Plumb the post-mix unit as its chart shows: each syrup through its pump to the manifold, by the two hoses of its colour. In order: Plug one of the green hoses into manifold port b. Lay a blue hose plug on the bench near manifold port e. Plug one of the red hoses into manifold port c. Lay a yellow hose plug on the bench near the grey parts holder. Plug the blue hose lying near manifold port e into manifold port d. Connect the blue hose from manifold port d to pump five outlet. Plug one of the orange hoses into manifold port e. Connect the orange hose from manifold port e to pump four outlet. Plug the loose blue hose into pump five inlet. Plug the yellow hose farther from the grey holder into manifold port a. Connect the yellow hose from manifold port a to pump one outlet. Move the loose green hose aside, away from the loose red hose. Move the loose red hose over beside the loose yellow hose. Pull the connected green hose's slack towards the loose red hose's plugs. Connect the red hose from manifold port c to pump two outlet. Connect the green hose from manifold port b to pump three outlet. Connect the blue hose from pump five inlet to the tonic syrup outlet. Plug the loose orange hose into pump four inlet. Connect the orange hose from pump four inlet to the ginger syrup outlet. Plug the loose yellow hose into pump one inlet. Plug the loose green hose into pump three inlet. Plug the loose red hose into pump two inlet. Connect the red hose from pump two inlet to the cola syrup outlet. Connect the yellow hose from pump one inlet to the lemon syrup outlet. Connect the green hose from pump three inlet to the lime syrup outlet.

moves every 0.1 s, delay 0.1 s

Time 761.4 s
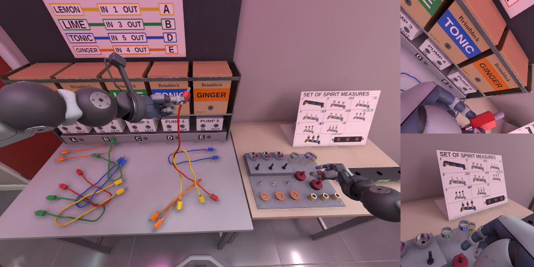C544 R601614320463577553582500557017t512519604i513560606m505537562r492534556e621593222 L486555339594505533526428436006t512474604i513448605m506462553r492463546e391535268 E500545

L483460493496488491500t504478491i504522490
L483460493496488492500t505475489i505525488
L483461493496488492500t505472487i505527486e503491491
L484462493497488492500t506470486i506530484e504493496
L486470495497490494500e504495500
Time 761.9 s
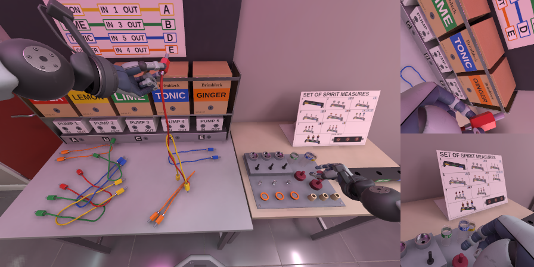C544 R601614320463577553582500557017t512519604i513560606m505537562r492534556e621593222 L475532337583493555527418449005t512473604i514449605m506462553r492463546e391530260 E500545

L491479496498493496500i506530484e504496502
L495489497t506470485i506529484e503498502
hold
Lt505472487i505526486
Lt504480493i503520492m500500499
